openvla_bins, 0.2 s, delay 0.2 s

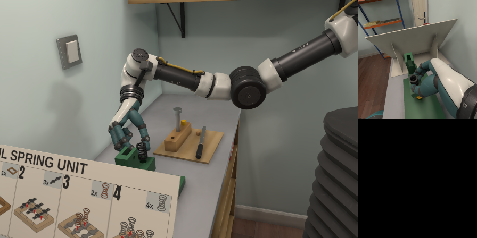R -97 73 682, 51 85 -16, -73 32 -60, 19, tips 15 29 124, 24 64 125, 6 62 125, -11 43 55, -22 42 50. Base. Camera 518, -4 -91 -42

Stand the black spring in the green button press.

128 131 130 128 128 128 11 128 128 128 128 128 128 128 128 128 128 128 128 128 128 128 128 128 128
